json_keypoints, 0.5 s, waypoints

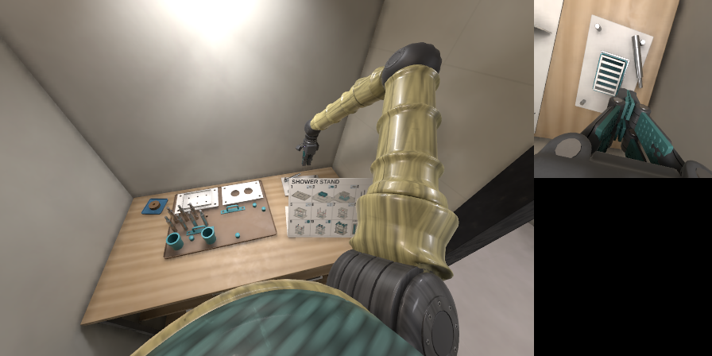R 665 -745 155, 0 0 -100, 88 -48 0, 0. Base. Head -36 43. Camera 117 -69 830, 59 -42 -69, -58 -81 -1
{"arm": {"points": [664.2, -744.7, 275.5, 656.0, -740.0, 155.4, 673.5, -749.6, 155.5]}, "base": [0.0, 0.0, 0.000], "head": [-0.622, 0.754]}

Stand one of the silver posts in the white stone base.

{"arm": {"points": [698.5, -715.1, 207.1, 688.0, -715.9, 85.2, 735.6, -718.0, 90.5]}, "head": [-0.620, 0.753]}
